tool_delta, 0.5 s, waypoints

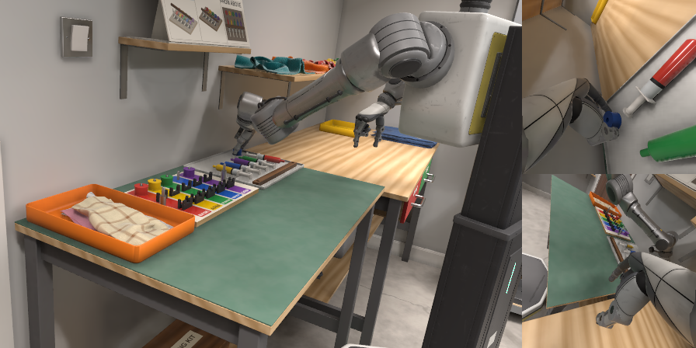R 402 305 1483, 0 100 0, -92 0 -40, 47, tips 12 8 134, 16 94 136, 7 47 81, -11 43 71. L -42 412 1617, -36 93 11, -29 0 -96, 17, tips 15 -28 134, 17 -74 135, 7 -49 68, -11 -46 60. Base. Camera 434, 3 29 96, 99 -11 0

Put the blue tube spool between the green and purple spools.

R500500500t500500500i500499500m500500500r500500500 L492517483500500500485t501485496i502514496m500500500r500500500 B500500500
